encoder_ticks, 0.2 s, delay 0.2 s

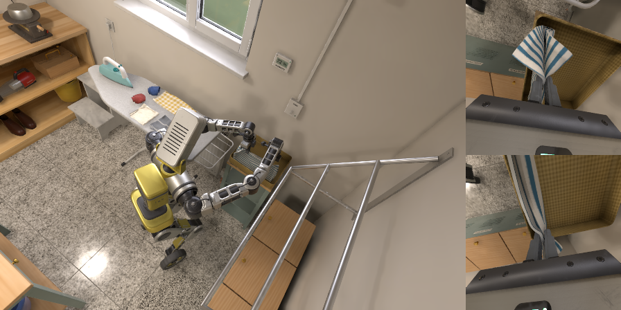R joints 101 14 -91 42 -91 95 -87, 620 -169 968, 11 -7 -99, 91 41 7, 7. L joints 88 2 -63 59 -108 101 167, 552 -20 968, 14 -13 -98, 91 41 7, 7. Torso joints 319. Base. Camera -237 -609 2195, 45 40 -80, 81 -56 18
3195,2204,1016,2524,1017,3133,1062,7,3050,2070,1327,2724,818,3192,3951,7,319,0,0,2048

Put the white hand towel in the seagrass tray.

3183,2214,1008,2550,1016,3146,1085,5,3030,2073,1329,2732,831,3195,3954,5,319,0,0,2048
